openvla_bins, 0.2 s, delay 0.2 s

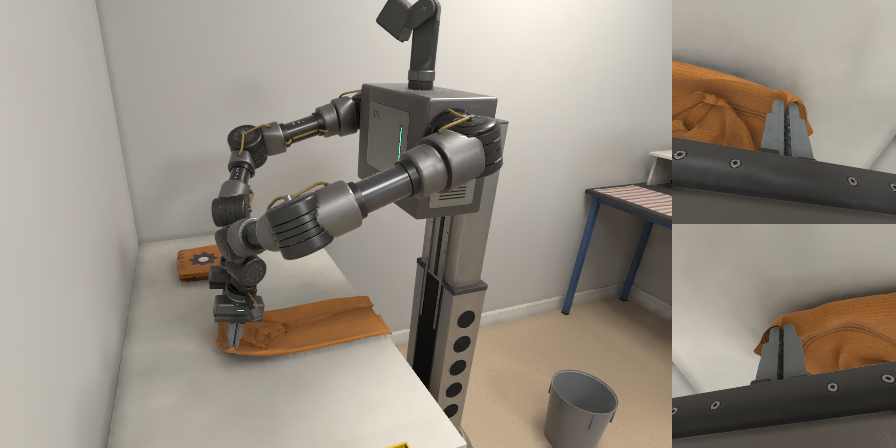R -302 233 1160, -21 93 32, 92 7 39, 2. L -252 290 1030, -22 93 31, -92 -8 -39, 3. Base. Camera 730, 2 -92 -39

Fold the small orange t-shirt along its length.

128 128 128 128 128 128 11 128 128 128 128 128 128 0 128 128 128
